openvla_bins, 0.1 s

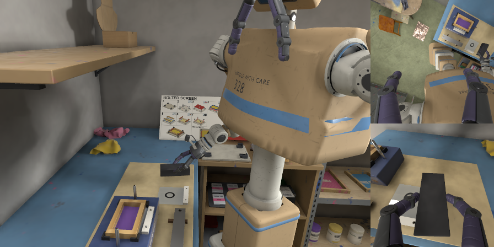R -41 190 1104, -77 62 13, -10 -32 94, 50, tips 0 -33 145, 0 34 146. L 130 -137 468, -2 95 33, -39 -31 87, 126, tips 0 75 146, 0 -74 147. Base. Camera 644, 2 -95 -33

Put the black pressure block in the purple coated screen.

122 124 114 129 116 123 72 128 128 128 128 128 128 128 128 128 128 128 128 255 128 128 128 128 128 128 128 128 128
